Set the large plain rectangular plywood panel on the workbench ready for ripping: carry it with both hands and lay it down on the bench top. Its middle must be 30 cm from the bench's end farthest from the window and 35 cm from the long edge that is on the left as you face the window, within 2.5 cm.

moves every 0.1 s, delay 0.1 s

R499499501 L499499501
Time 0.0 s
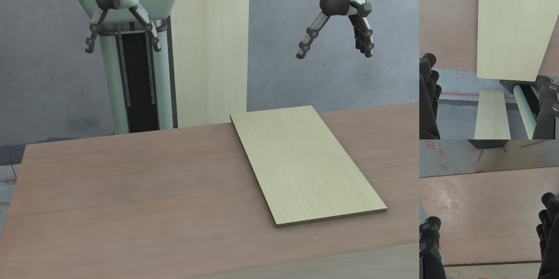C537 R453598475500600500598500518126t500425645i523574647m500574647r477574647e380509484 L572601473501600499402500482126t500576645i523426647m500426647r477426647e566514547

hold
L502498501499497500500
L507497502497492500500
L512496502496487501500
L516496503494483502500
L521496503493478503500e511509517
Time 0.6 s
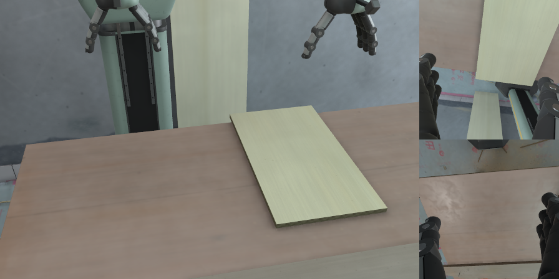C537 R453598475499600501598500518126t500425645i523574647m500574647r477574647e380509484 L575600473500600496404499471126t500576645i523426647m500426647r477426647e568516550

L525497504492474504500e512511520
L528498505491470505500e515516522
L530500506490466507500e517521525
L530503506490464509500e517525525
L531507506490461512500e517529525
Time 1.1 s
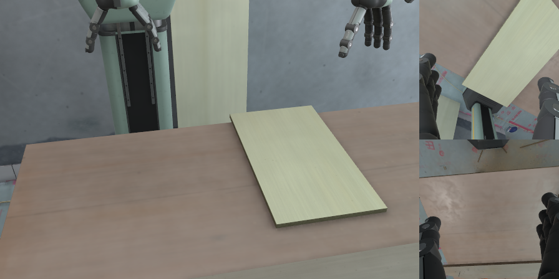C537 R453598475499600501598500518126t500425645i523574647m500574647r477574647e380509485 L590599474497598479432483429126t500576645i523426647m500426647r477426647e576523563

L530511505490459514500e516533524
L527515504491459516500e515537522
L523518502491459519500e514542519
L518521499492460520500e511542515
R498500501 L514525496493460522500e509544511
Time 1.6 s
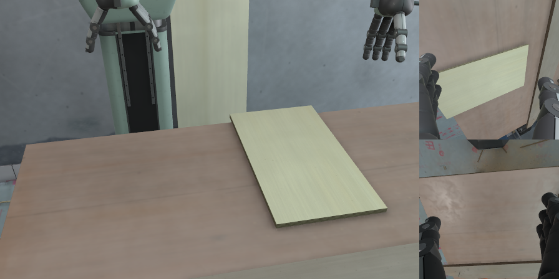C537 R453598475499600501598500518126t500425645i523574647m500574647r477574647e380509484 L606606476493590458506458409126t500576645i523426647m500426647r477426647e584543576

L509527492494463524500e507544506
L504528488495465525500e505545500
Re502501499 L499528485496467524500e502543498
L495527483497470524500e500540495
L490522480497473523500
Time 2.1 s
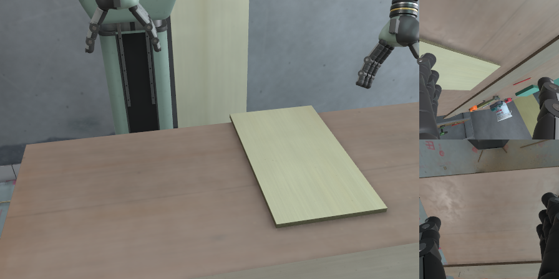C537 R453598475499600501598500518126t500425645i523574647m500574647r477574647e380509484 L611621470489581442577470443126t500576645i523426647m500426647r477426647e588567579

L487521480498476522500
L486518481499480520500
L486515481499483518500
L486511483499486515500e497520488
L487509486500489512500e497514490
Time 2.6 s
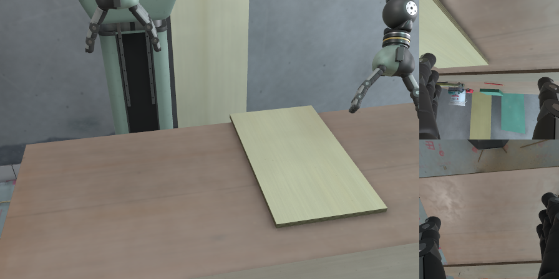C537 R453598475499600501598500518126t500425645i523574647m500574647r477574647e380509484 L606632459484574434598502479126t500576645i523426647m500426647r477426647e586585574

L490505489500492508500
L493503494500495505500
L496500498
L498499501499500501500
hold
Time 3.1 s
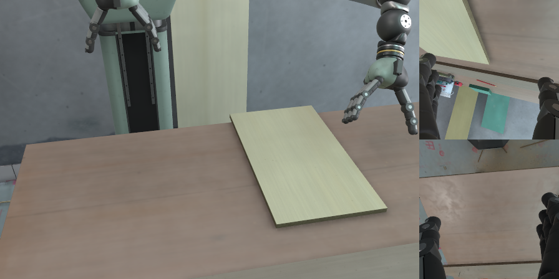C537 R453598475499600501598501518126t500425645i523574647m500574647r477574647e380509484 L601636452483571431598520495126t500576645i523426647m500426647r477426647e585590570

L499499501500500500500
hold
R498500498500496500500 L495500495501499500500
R496502495500489500500 L489502483503496501500
R495503493500484500500 L482505471504494501500
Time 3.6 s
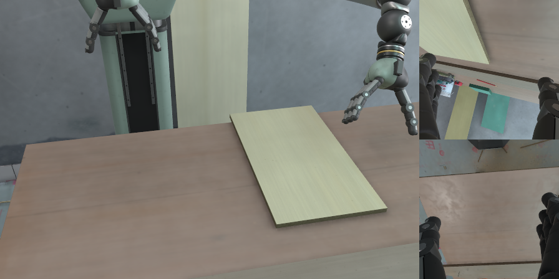C537 R453598475499600501598501520126t500425645i523574647m500574647r477574647e380509484 L601636452482571432598520496126t500576645i523426647m500426647r477426647e585591569

R495504491500482500500 L478507463505492501500
R495504491499481500500 L477509459507490502500
R495503492499481500500 L477510459508489502500
R495503493500482500500e502497502 L479512461508489502500
R495503493500482500500 L480515461508487502500
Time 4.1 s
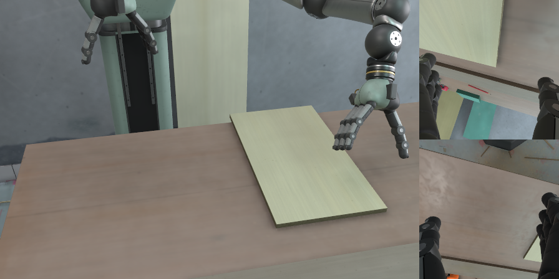C537 R451601470499600500586501551126t500425645i523574647m500574647r477574647e379509484 L591641432490577438596524513126t500576645i523426647m500426647r477426647e579598547

R495504493499482501500 L484517464508486503500
R495504492499482501500 L487519469509486503500
R495503492499482500500 L492517477508488502500
R495503493499482500500 L495514486506492501500
R495503493499483501500 L497511495503496500500
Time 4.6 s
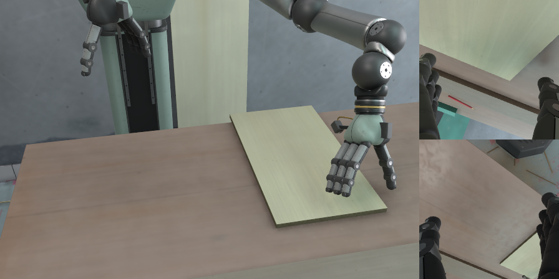C537 R449603466498600499566502575126t500425645i523574647m500574647r477574647e380508485 L584651415498586448589525537126t500576645i523426647m500426647r477426647e567597522

R496503493498482501500 L498509499501498500500
R496502495498486500500 L499507501
hold
R499500499500499500500
hold
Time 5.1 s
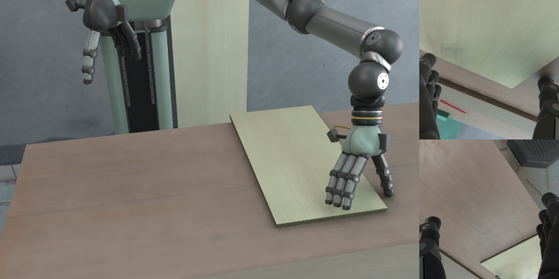C537 R447604462498600496542504591126t500425645i523574647m500574647r477574647e379508485 L583655412501588452587523544126t500576645i523426647m500426647r477426647e564597518

hold
R499501499500495500500 L492503497
R497502496500489500500e501498502 L484502492499501502500
R496503493500485500500 L475500487499503502500t500497501
R495503492499483500500 L468498485499504502500t500495502
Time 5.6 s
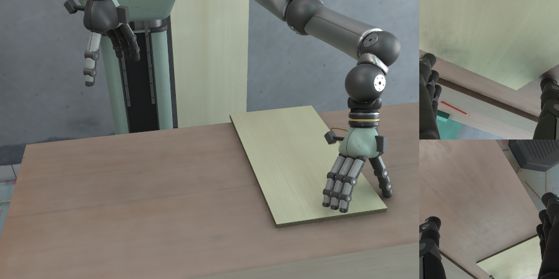C537 R447605461498600497535504594126t500425645i523574647m500574647r477574647e380507486 L581655410502588452587522544126t500580643i523426647m500426647r477426647e563597517

R494503492499482500500 L461497485499508502500t500494503
R494503492499482500500 L455497485499511501500t500493503
R494503493499482500500 L453498485499510501500t500493503
R495503493499481500500 L452498486499509501500t500493503
R495503492499482500500 L453498488500508501500
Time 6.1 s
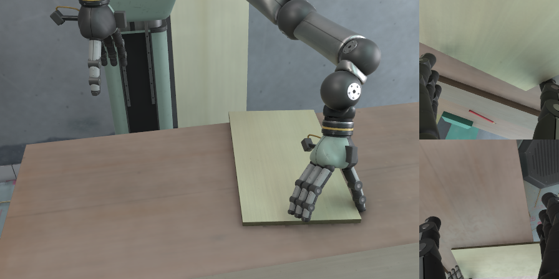C537 R445607456499600495502505600126t500425645i523574647m500574647r477574647e379507486 L561655402494588452592523532126t500577644i523426647m500426647r477426647e556597510

R495503492498482500500 L453499490500508501500t500493503
R495503492498482499500e499499501 L453499493500507501500
R494503493498482499500 L452499495499507500500
R494503493498482499500 L452499498499508500500
R495504493498483499500 L453499501500508501500
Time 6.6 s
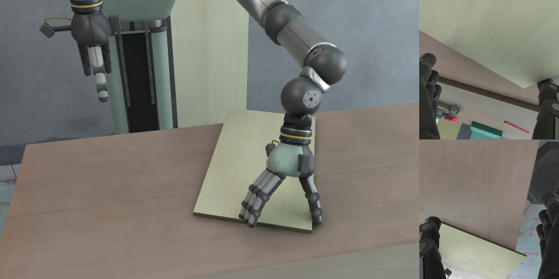C537 R443609452502600493468507594126t500425645i523574647m500574647r477574647e377507487 L537655396488588453596523518126t500575645i523426647m500426647r477426647e547598504

R495504492498483499500e494507495 L452499504500507501500
R495504492498482499500e491510492 L453499507500507501500t500496502
R495503493498482499500e490510493 L454499510500507501500
R495503493497483498500e489510493 L454499512500507500500t500497501
R495503493497483498500e487512492 L455499514500507500500
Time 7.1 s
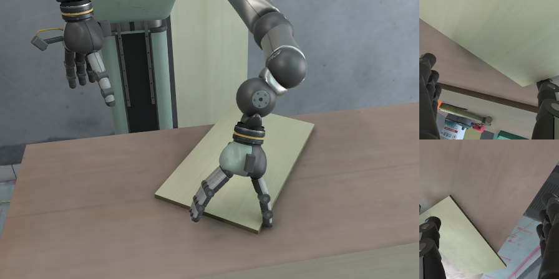C537 R441612447507599491439511578126t500425645i523574647m500574647r477574647e372510485 L512655398481588456597524505126t500575646i523426647m500426647r477426647e541603502

R495503493498482498500 L456499516500507501500
R495503492498482498500 L462499516500506501500t500498501
R495503492498482497500e488511495 L467499515500506501500
R495503493498482497500e485516493 L472499513500505500500t500498501
R495503493498483497500e487514494 L478499510500503500500
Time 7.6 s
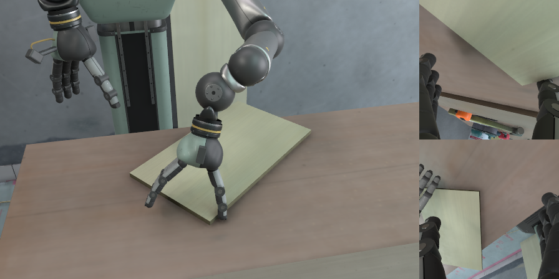C537 R438614442514599491417517553126t500425645i523574647m500574647r477574647e365514482 L490655405476587458597524493126t500575645i523426647m500426647r477426647e536608502

R495504492498483497500e488514494 L484499507501502501500t500497501
R496503492498483496500e487516494 L490499505501502501500
R497502496499490498500e492511495 L495499503
R499500500500497499500 L498499502
R500499502
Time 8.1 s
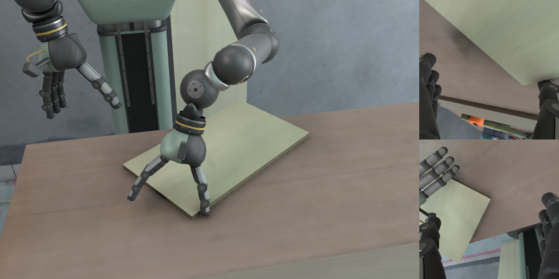C537 R436616438522597493407523528126t500425645i523574647m500574647r477574647e358521480 L483655408474588460596524488126t500576645i523426647m500426647r477426647e533609501

hold
hold
Lt500499500
L501499501
R501498502 L502498502t500501500
hold
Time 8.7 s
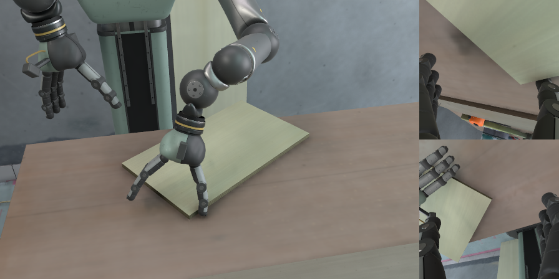C537 R436616438523597493407524527126t500425645i523574647m500574647r477574647e358522480 L483655408473588460596524489126t500573646i523426647m500426647r477426647e533609501

R500499502 Lt500502499
hold
hold
R509502496500498499500 L504490502500497500500e506490497
R519504491500495498500 L509479505501494501500e514483497
